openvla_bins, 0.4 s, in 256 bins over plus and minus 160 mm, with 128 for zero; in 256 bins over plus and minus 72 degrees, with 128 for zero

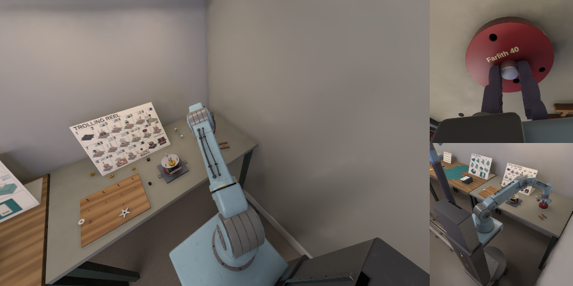R -100 -61 1039, -1 72 70, 88 -32 34, 18. Base. Camera 1513, 0 -71 -70

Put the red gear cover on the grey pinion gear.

125 104 97 128 128 128 30 128 128 128
